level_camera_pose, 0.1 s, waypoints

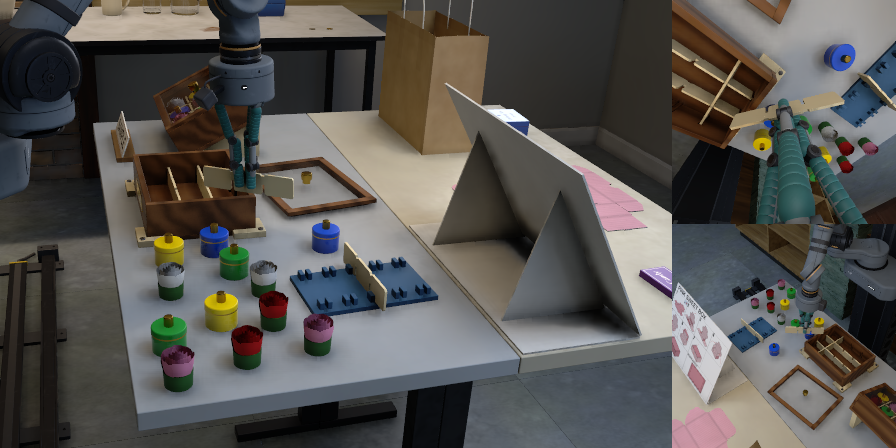R -120 520 1272, 5 100 0, 98 -5 17, 9. Base. Camera 1435, 2 42 91, 100 -5 0
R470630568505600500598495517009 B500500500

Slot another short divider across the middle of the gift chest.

R465630572505600500597495525000 B500501500
